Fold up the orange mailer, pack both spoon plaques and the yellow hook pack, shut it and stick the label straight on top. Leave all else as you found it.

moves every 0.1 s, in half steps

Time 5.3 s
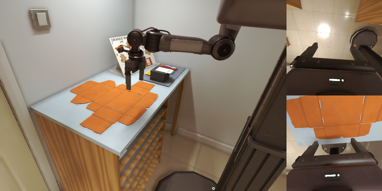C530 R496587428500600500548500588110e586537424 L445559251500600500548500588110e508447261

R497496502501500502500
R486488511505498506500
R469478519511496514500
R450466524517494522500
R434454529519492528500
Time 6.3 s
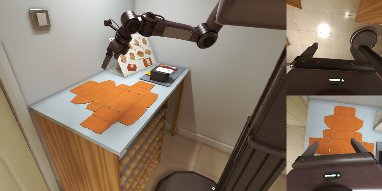C530 R463561436450583524531491595110e576530448 L445559251500600500548500588110e508447261

R441426493514470537500e470446589
R461440489508466529500e474436591
R484460492505466519500e480426592
R509484505502468509500e488420585
R533502523498472497500e497414581
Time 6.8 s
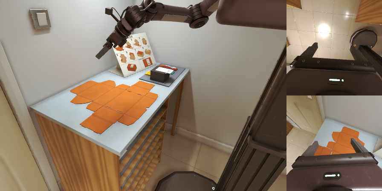C530 R457551436429570511504489599110e571512473 L445560251500600500548500588110e508447261

R557516544495480484500e505410575
R579526565495490474500e513408566
R598532583493500465500e521410557
R612528595489510460500e528412549
R623522602490520457500e535418541
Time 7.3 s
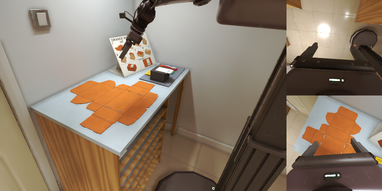C530 R481558456452587504501496600110e578487491 L445560251500600500548500588110e508447261

R631514603490528457500e540426532
R635506595491534459500e541436524
R631498581492536461500e536442517
R621492568491536466500e533456510
R609490555492534471500e533466507
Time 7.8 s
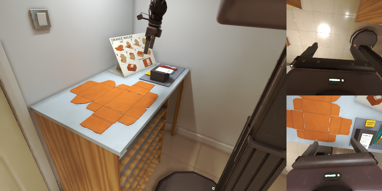C530 R514558479486599505532500595110e591470498 L445560251500600500548500588110e508448261

R595490540492532473500e526472505
R578488528494526479500e520478502
R558490519496520485500e514484502
R537494512497512490500
R516498505499506496500
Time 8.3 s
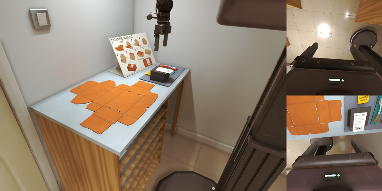C530 R530556484501600502549498587110e598465499 L445559251500600500548500588110e508448261

hold
R503500500
hold
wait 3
R506498501
hold
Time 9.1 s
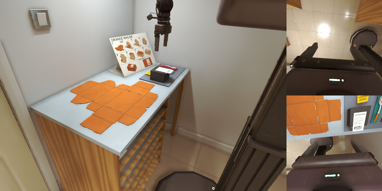C530 R530556484501600502549498587110e598465499 L445559251500600500548500588110e508448261

hold
hold
L505498504
L506502511503498500500
L507508522504496499500
L510516535506494498500
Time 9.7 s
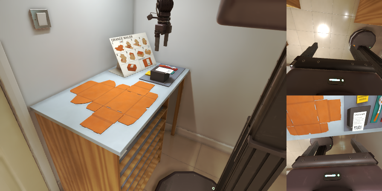C530 R530556484501600502549498587110e598465499 L446561254501600502546498589110e508448261

L512520551510492497500
L514524570513492497500e504528492
L515528587516492498500e502536493
L514528603519490495500e498540494
L516526619519490492500e492546499
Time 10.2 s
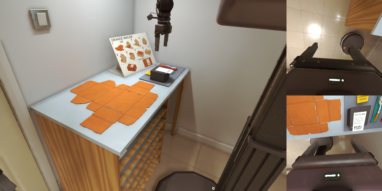C530 R530556484501600502549498587110e598465498 L449568274504599515538485591110e508456259

L514520639521490494500e488548501
L517514652522492493500
L517500662522494493500
L523490670521498491500
L525476676521500491500e468550525
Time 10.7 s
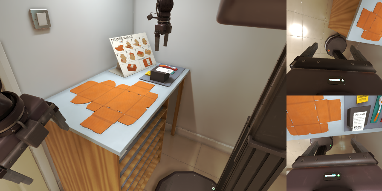C530 R530556484501600502549498587110e598465499 L452571316509593535531464588110e504468262

L531466676518502491500e460542534
L537460671515504491500e452534542
L548460660510508490500e448532551
L555464645503510490500e444524559
L559470629498510491500e440518569
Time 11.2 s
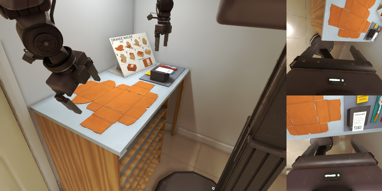C530 R530556485501600502549498587110e598465498 L464561362520588544531452582110e491477274

L560478610492510493500e441510577
L557486590485512497500e441496584
L550492570480512503500e443484590
L541496552476512508500e450478592
L531498534476510511500e459472588
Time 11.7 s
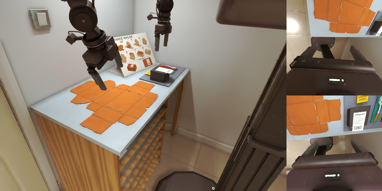C530 R530556485501600502549498587110e598465499 L477558384524592530538463584110e476475296

L519498521475508514500e469466580
L507496509476506518500e475458578
L497494502479504519500e481458570
L492492499482504519500e488462560
Re491496502 L489492496485504519500e492466552
